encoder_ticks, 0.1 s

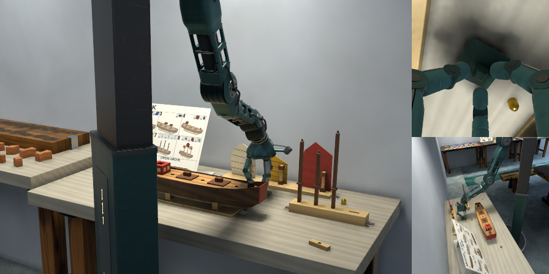R joints -37 18 48 -16 -28 -157, 434 250 785, 0 0 -100, -90 -43 0, 27, tips 0 -22 152, 19 11 152, -19 11 152. Torso joints 833. Base. Camera -472 -1278 1377, 40 88 -24, 91 -41 0
1625,2252,2597,1861,1733,265,27,0,-22,152,19,11,152,-19,11,152,833,0,0,2048

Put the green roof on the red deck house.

1625,2271,2535,1834,1775,296,27,0,-22,152,19,11,152,-19,11,152,833,0,0,2048
